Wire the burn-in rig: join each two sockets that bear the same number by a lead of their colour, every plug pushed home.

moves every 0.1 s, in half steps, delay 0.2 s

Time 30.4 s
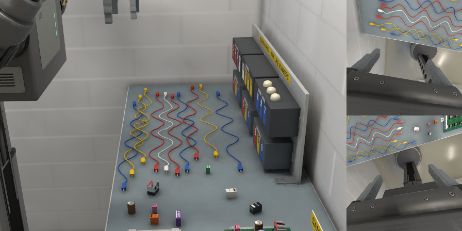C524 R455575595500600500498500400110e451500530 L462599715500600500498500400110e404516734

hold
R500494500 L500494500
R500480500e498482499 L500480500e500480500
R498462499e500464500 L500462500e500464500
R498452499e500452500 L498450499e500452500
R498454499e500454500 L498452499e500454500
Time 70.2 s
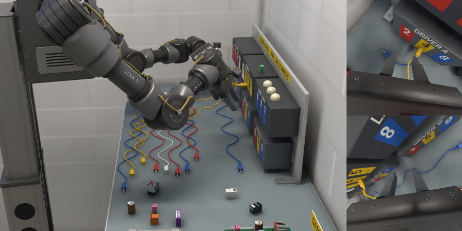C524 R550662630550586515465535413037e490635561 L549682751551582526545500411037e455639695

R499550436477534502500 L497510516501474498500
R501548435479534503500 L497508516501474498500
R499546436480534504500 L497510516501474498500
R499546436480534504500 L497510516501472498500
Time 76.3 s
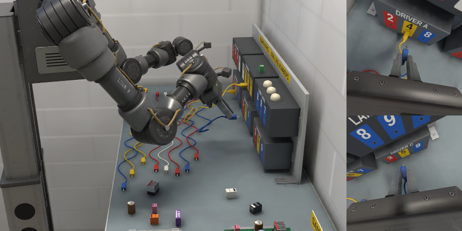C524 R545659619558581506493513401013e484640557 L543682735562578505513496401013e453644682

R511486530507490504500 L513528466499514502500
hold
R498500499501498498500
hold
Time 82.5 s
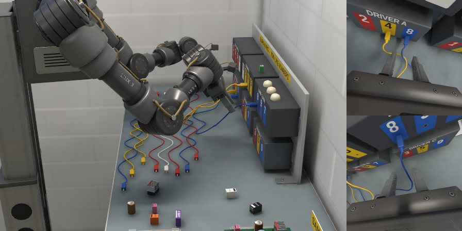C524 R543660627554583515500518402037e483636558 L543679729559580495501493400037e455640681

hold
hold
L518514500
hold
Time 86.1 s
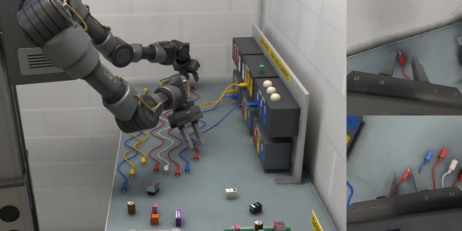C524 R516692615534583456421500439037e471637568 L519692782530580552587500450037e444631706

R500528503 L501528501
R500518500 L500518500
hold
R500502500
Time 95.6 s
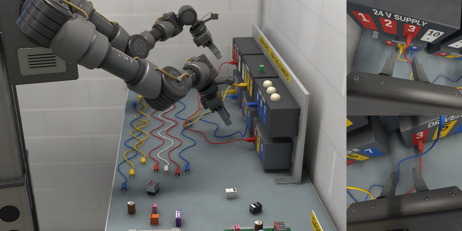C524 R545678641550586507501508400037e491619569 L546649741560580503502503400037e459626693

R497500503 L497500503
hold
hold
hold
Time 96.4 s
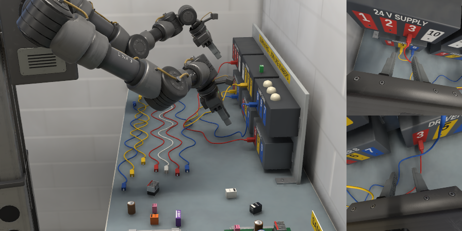C524 R545678642550586507501508400037e491619569 L545649741560580503502503400037e459626693

B468501476
B458501468
R486490491 L486486491 B459501470
B470501480
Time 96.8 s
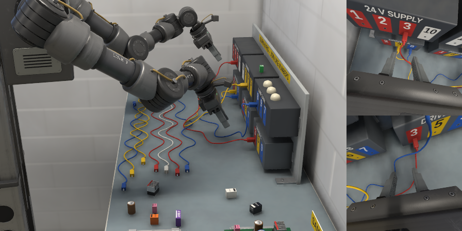C524 R540679634550587505497507400037e479619562 L545651734559580500497502400037e454626687

R502500504e505492504 L500502503
hold
hold
R507508500
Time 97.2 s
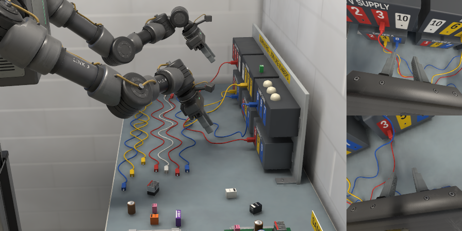C524 R528676624552586503492509401037e470618557 L538647722561579498492503400037e449626684

hold
hold
L492492497
hold
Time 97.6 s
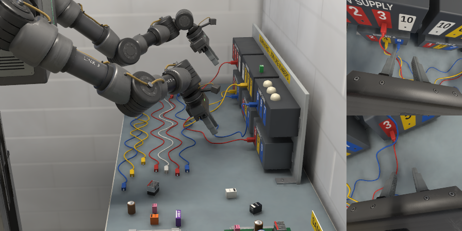C524 R531678625551586503492508401037e471618557 L540649724560580497492503400037e450626684

hold
hold
R486500482499510502500 L478508516500490500500
R469500465499522504500 L455516531500478500500
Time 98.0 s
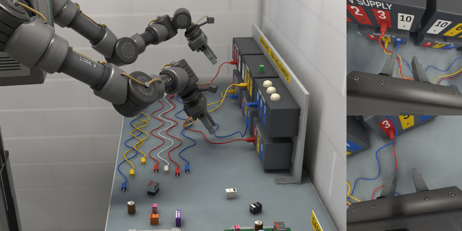C524 R531678625551586503492508401037e471618557 L541650724560580497492502400037e450626684

R460506453498532506500 L438530546498470499500
R461506451498536506493 L437534555498466499500
R462510450498538509500 L436540560498464499500
R461510449498538509500 L436540560500464500500
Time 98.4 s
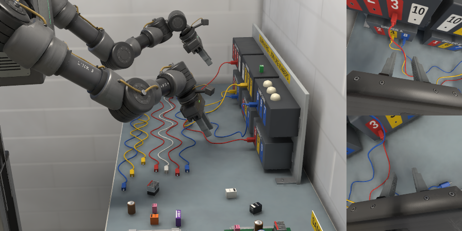C524 R525679618548588494476507403037e466625555 L532654731560580506508502400037e442633684

R463510453498538506500 L442540552500466500500
R465510459499538504500 L448542546501468498500
R472512467499538504500 L457546541500470497500
R476514475498538503500 L467550538500470497500
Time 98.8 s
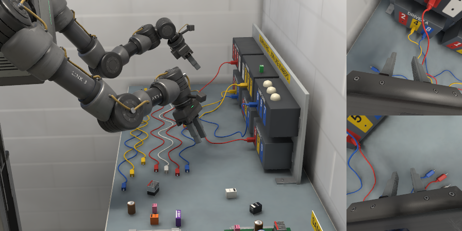C524 R518681608540590482451504413030e458632554 L519662742557580520532501405037e429641688

R481514479499538502500 L471550539501470498500
R481516479499538502500 L471552536501470498500
R481514479499538502500 L469550535501472498500
R479514477499538502500 L469548535501472498500
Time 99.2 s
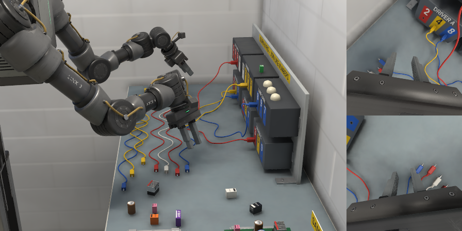C524 R513684603532591472429503429030e455635555 L513672750552579532551501414037e419644692

R479514477500538503500 L471548536501472498500
R481514479500536503500 L471548536501472498500
R483512483500532503500 L476544529501474498500
R488508486499524502500 L481532523501480498500
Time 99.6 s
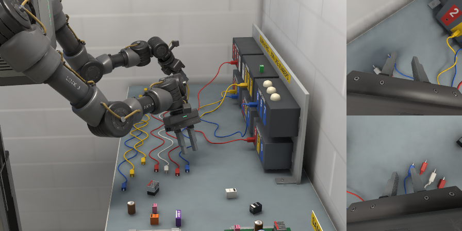C524 R509686598521591465413501451030e452636556 L507682758546578542567500426037e414644695

R493504490499516502500 L488518513
L496506505500496500500
L500500500
R500500500
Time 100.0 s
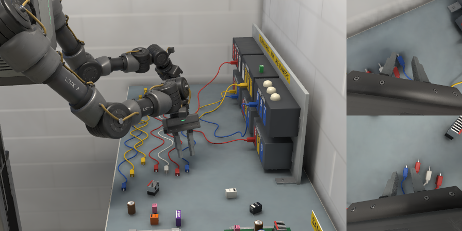C524 R507688596514591461407500464030e452636557 L503688762542578547575500434037e414644696

hold
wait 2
R500500497 L501498496
hold
hold
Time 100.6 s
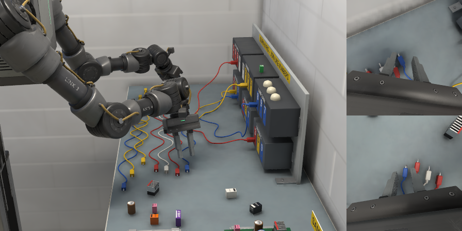C524 R507688596515591461407500464030e452636557 L503688762541578548576500435037e414644696

hold
R502520501 L499520502500504500500
R503538502 L499538502500510500500
R503544502 L499546502500510500500
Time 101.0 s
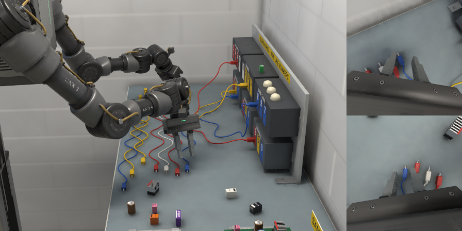C524 R507689596515591462407500464030e452636557 L503689761542578547575500434037e414644695

R503538502501500498500 L500538503500508500500
R502528501 L499528502
R500518500 L499516502
R500508500 L498508499
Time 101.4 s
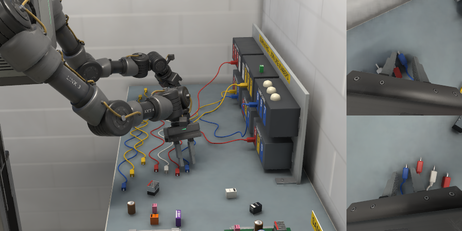C524 R507697596515591461407500464030e453635557 L503697762544578545571500430037e414644696

hold
hold
R500500500500500500470 L500498500500500500463
hold
hold
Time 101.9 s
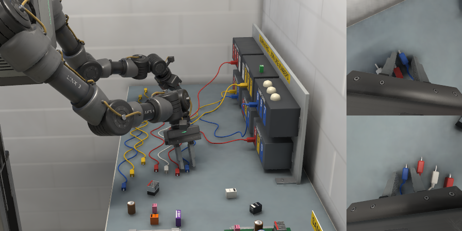C524 R507698596515591462407500464030e453635557 L503698762544578545571500430037e414644696

hold
hold
hold
hold
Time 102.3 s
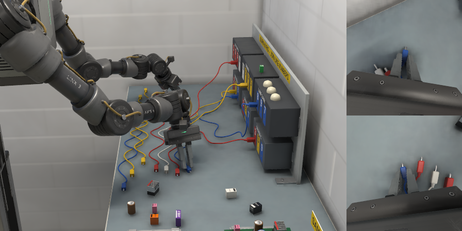C524 R507698596515591462407500464013e453635557 L503698762544578545571500430013e414644696

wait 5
R499478502 L501480496
R500458503500498500500 L500460490
R501450506498490499500 L501446486501504498500
R501454506496482499500 L499444482501508498500
R504462508494472498500 L499448477502512497500
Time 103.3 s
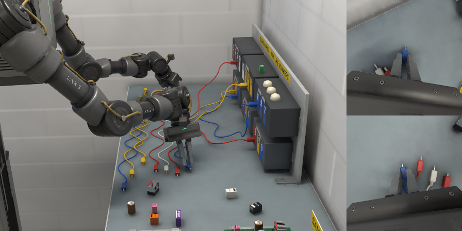C524 R508693597515591462407501463013e453636557 L503693761544578545571500430013e412645695

R507470510494466498500e503498500 L500454473504516495500
R509476512494462495500e504498498 L500462470505518496500
R509476512494462495500 L501460471505518496500
R507478510494460495500 L500458473504516495500
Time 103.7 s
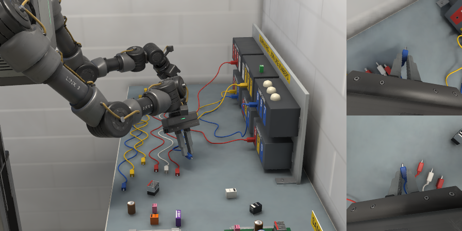C524 R508686599525589463416500445013e453636556 L503683756550576542564500423013e408647692

R507478510495460496500 L500458473502516494500
R507476510496460495500 L501460468502518494500
R510476510496462495500 L503464465502518497500
R515472506498466496500 L509474447503518500500
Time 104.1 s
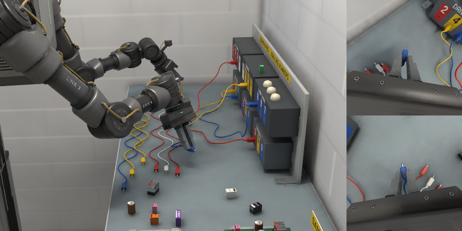C524 R510681601538587468435500424013e454636553 L503675750557573538555500416013e407649688

R524468501501472498500 L517486430503516500500
R532462497504476501500 L525498406503516502500
R538460493506478502500 L531504394504516505500
R540460493506480502500 L533510385502518507500
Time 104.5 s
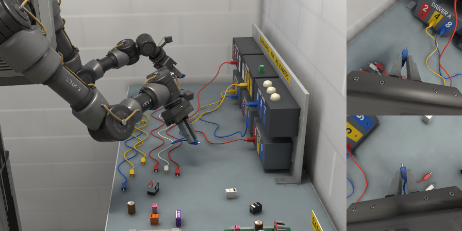C524 R514675602546586477454501411013e455636550 L505670739562572532545501410013e407651683

R542460494506480502500 L533512385504518505500
R541460495505480504500 L536514387502518504500
R541462495505480504500 L539516390502518504500
R544470495503482502500 L549522397502516504500
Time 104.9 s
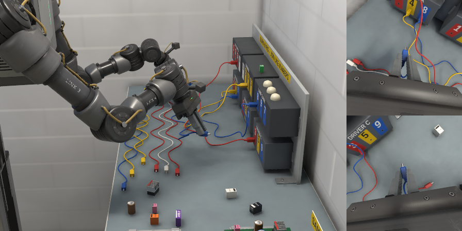C524 R522667601547587488467504406013e457635550 L512672716563573527533506406013e406652681

R545478493503482502500 L560528402504516505500
R548482493503482502500 L566532407504516505500
R546484494503482502500e532470497 L569532407503516502500
R548484493502482504500 L566534407503516502500
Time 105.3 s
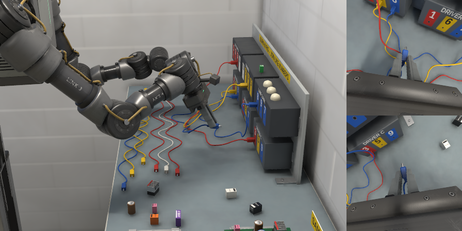C524 R531661600546589496480506402013e461631550 L522677695563575521522509403013e413650681

R546482494502482504500 L565532409503516502500
R546482494504484505500 L566532407503516502500
R544482495502484504500 L565532409503516502500
R538486496502486504500 L555528422502514504500
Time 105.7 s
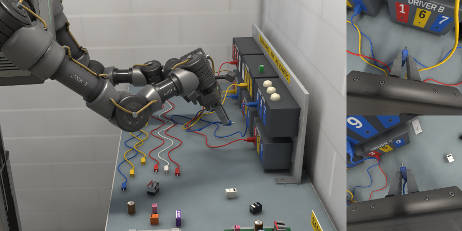C524 R540658599544590503492508401013e468624549 L536684677563576516511512401013e426646675

R530488497500488503500 L544520438500512503500
R517492497 L523510465
R506496499500496500500 L507504488
hold
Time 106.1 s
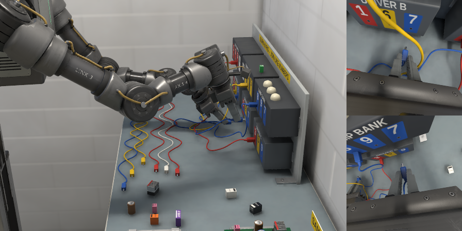C524 R548656598541591508501508400013e474618549 L547690662563577511502513401013e436641668

hold
hold
hold
hold
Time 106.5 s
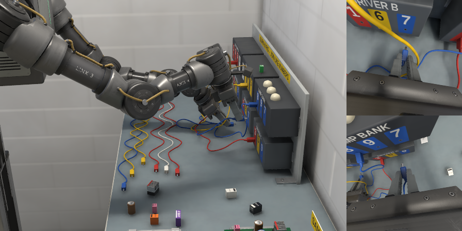C524 R548655598541591509502509400013e474618548 L547690661563577511502513401013e436641668

R530500497500500503500 L524498508501500498500
R558500493501502506500 L544496515
R563498489 L552496514
R546502492500500503500 L541500508
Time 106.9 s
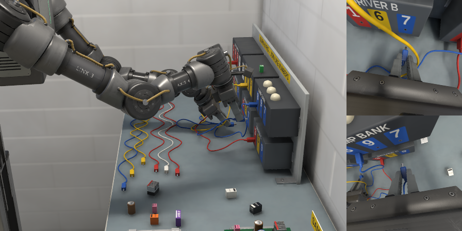C524 R551655597540591509502509400013e478612548 L550689662564576511502513401013e440638668

R530500497 L528498503
R520496500 L517496500
R516496502 L516496499
R516498502 L517498500
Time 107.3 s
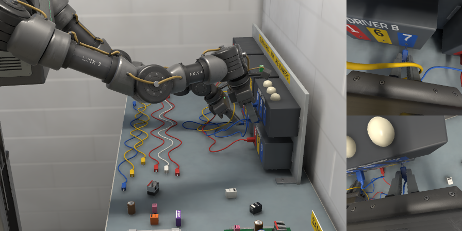C524 R560656596537592509501509400013e482605548 L558689664563577511502513401013e447633666

R514502498 L516500499
hold
hold
R522502501 L522500501
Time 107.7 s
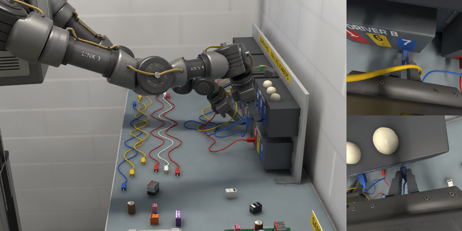C524 R562655596537592509502509400013e483603549 L559689664563577512502513401013e450630665

R534502501 L534500501
R537502500 L537500500
R534502501 L534500501
hold
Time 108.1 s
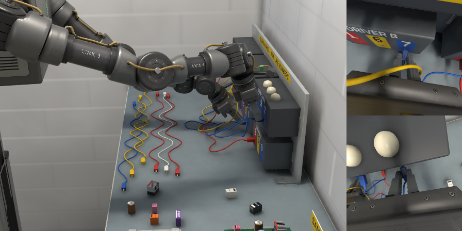C524 R563655596536593508502508400013e484598552 L561689664562578512502514401013e454626664

R534502501501502496500 L533500499
R533502499
hold
hold
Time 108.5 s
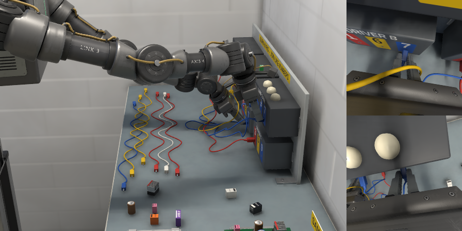C524 R563655596535593508502508400013e485597553 L561689664561578512502514401013e455625663

R518502499 L518500499
R506502499502502494524 L506502499500502493524
R501502498 L501502498
R503502500 L502502501
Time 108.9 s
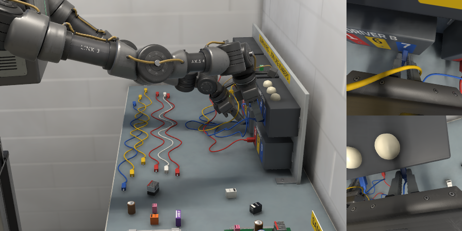C524 R563655596536593508502508400013e484600550 L561689664562578512502514401013e452629664

hold
R498500503
R498500506 L496500505
L496500505500498500500
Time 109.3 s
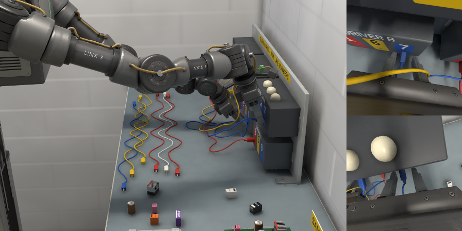C524 R564656595537592508501509400037e483602549 L562689663564576511501514401037e451630665

hold
hold
R500498497 L502500497
R498498496
